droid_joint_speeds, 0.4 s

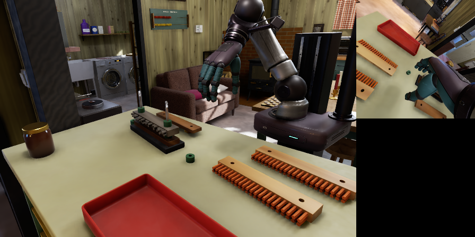R joints 85 35 116 110 -54 58 40, 469 34 1137, 0 0 -100, 100 7 0, 81, tips 15 -1 125, 21 94 126, 4 95 126, -12 95 121, -27 95 106. Torso joints 655. Base. Camera 916 449 1294, -54 -77 -35, -81 59 -4

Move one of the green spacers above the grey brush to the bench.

[0.04, 0.31, -0.26, -0.33, -0.06, 0.11, -0.53, 0.16, 0.000, 0.000, 0.000, 0.000, 0.000, 0.000, 0.000, 0.000, 0.000, 0.000, 0.000, 0.000, 0.000, 0.000, 0.000, -0.001, 0.000, 0.000, 0.000]
